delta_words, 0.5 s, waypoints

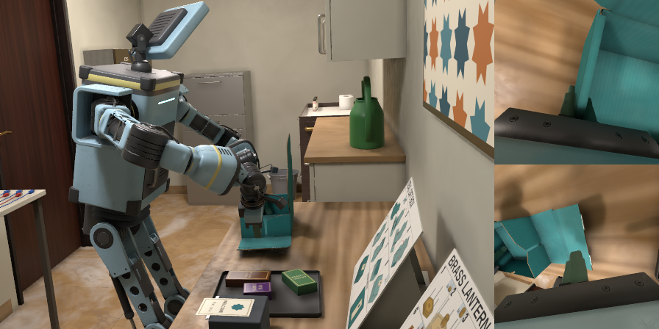R 1 535 1492, 5 91 41, -11 41 -90, 0. L 47 591 1890, 37 93 -4, -12 1 -99, 9. Base. Camera 612, -1 21 98, 100 6 0

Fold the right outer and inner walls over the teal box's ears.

R left 6 down 32 near 36 tipaway 5 ccw 1 L left 1 down 4 away 1 tipaway 0 close 9 B500500500
